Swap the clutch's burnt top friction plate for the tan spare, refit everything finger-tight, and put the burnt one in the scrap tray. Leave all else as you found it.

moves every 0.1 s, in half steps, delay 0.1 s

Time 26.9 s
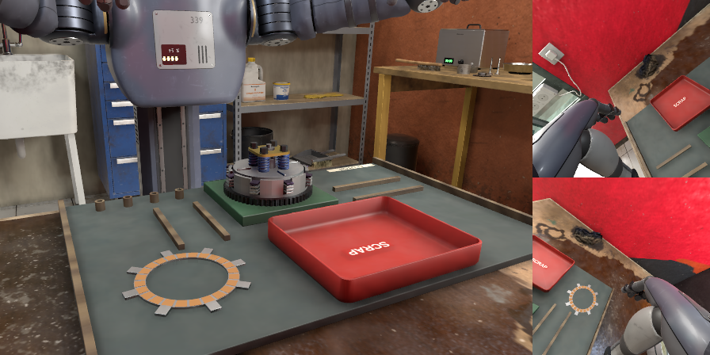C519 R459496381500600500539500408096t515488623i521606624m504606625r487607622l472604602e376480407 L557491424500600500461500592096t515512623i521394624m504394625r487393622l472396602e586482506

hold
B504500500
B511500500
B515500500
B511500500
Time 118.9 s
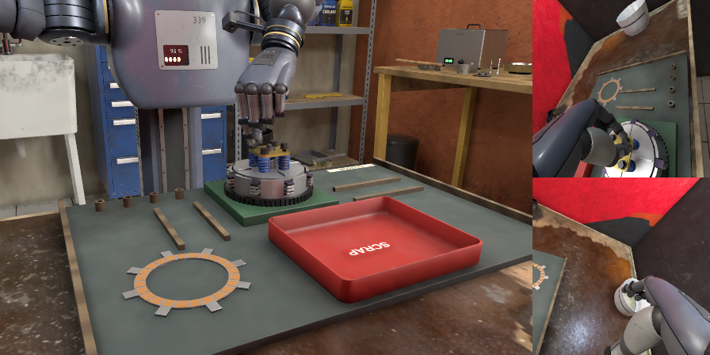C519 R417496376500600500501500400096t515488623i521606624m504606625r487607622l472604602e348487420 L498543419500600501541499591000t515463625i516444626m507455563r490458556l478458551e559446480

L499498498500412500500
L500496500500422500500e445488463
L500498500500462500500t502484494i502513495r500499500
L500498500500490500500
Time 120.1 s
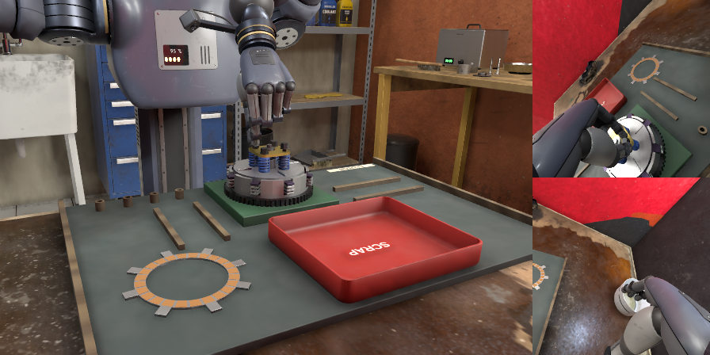C519 R417496376500600500501500400096t515488623i521606624m504606625r487607622l472604602e348487420 L498543419500600500478500597001t516465625i516443626m507455563r490457556l478458551e551446472

Lt500503500i499495500
hold
Li500498500
L501496502500502500500m500502503r500502503l500501504
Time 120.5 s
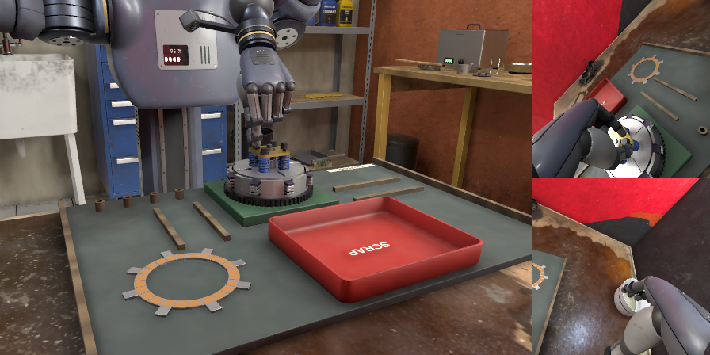C519 R417496376500600500501500400096t515488623i521606624m504606625r487607622l472604602e348487420 L498543418500600500478500597006t516467625i515438626m507455563r490457556l478458551e550446472

L503476501500514500500i500501500m500501504r500501503l500501503
L503456501500532500500m499500506r500502507l501502506
L504468505500560500500m499500504r500501504l500501503e548496552
L507490506500580500500t499500500m500503505e552510547
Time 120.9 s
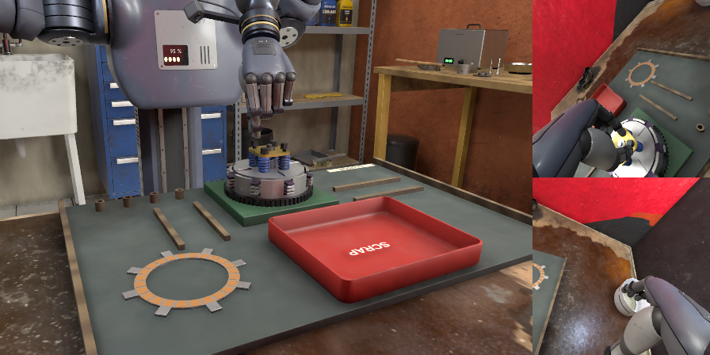C519 R416496376500600500501500400096t515488623i521606624m504606625r487607622l472604602e348487420 L499538418500600500489500599006t516468625i515438626m507456567r490458560l478460554e554444477

L508502503500576500500m500502504r500500502l500500502e528502534
L507504502500560500500m500501504
L503502501500552500500r500500502e530522512
L503500501500552500500r500500502l501500502e562566504
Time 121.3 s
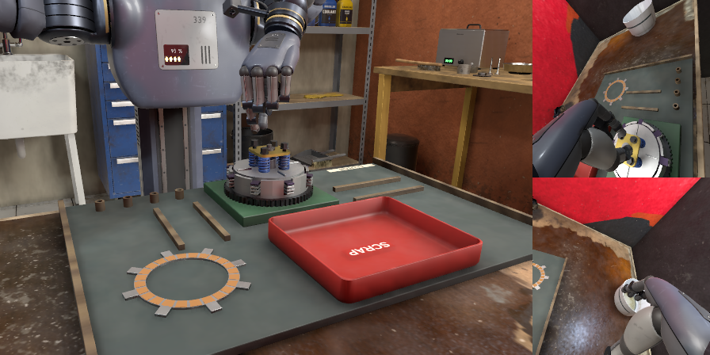C519 R417496376500600500501500400096t515488623i521606624m504606625r487607622l472604602e348487420 L500537419500600501542499591005t515468625i515438626m506458572r490459563l478461558e561444485

L505502502500554500500m500499501e579600500
L508504503500556500500m500499501e573618496
L506504504500558500500r500501501e555612492
L505504502500564500500
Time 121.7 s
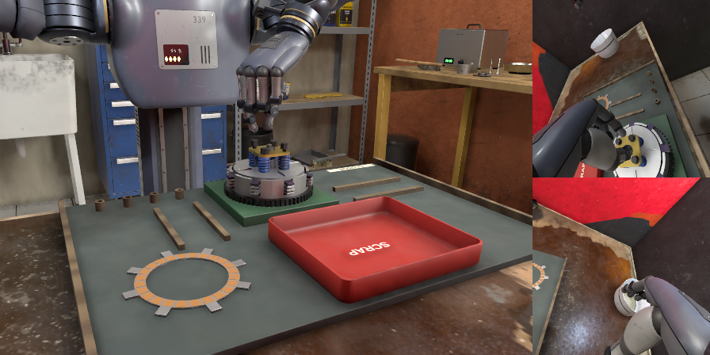C519 R417496376500600500501500400096t515488623i521606624m504606625r487607622l472604602e348487420 L501537420500600501574500567005t515468625i515438626m506457574r490459565l479461559e576463485

L505504502499574498500
L506504504499582498500
L506504504500590500500e482548451
L508504503500596500500
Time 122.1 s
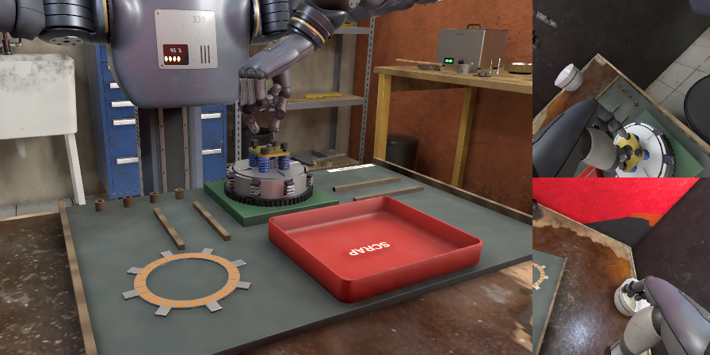C519 R417496376500600500501500400096t515488623i521606624m504606625r487607622l472604602e348486420 L502538421501600501598499520006t515468625i515438626m506457574r490460566l479461560e579481480

L508504503500600500500e459530437
L508506503500600500500e450516436
L506506504500600500500
L508504503499600498500e441506441
